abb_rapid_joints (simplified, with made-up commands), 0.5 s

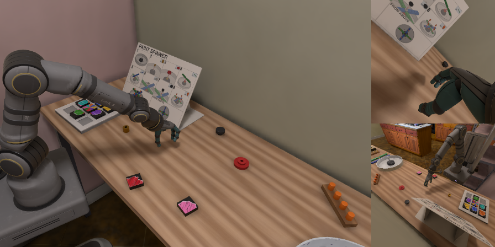R joints 39 13 31 120 15 14 -30, 498 -33 904, 0 0 -100, 99 11 0, 51, tips 12 8 104, 17 71 106, 3 71 105. Torso joints 498. Base. Camera 139 -712 1556, 44 67 -60, 85 -53 2
MoveAbsJ [39.2,12.5,31.5,120.2,15.0,13.8,-30.0], v10, fine, tool0;
g_MoveTo 50.6;
Set_thumb [12.5,7.8,104.4];
Set_index [17.4,70.9,105.6];
Set_middle [2.9,71.0,105.5];
Set_torso [498.3];
Set_base [0.0,0.0,0.0];

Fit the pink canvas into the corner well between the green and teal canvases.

MoveAbsJ [72.4,20.1,43.4,114.3,22.4,22.2,-56.6], v300, fine, tool0;
Set_thumb [12.7,7.9,104.4];
Set_index [17.3,71.0,105.6];
Set_middle [2.9,71.2,105.5];
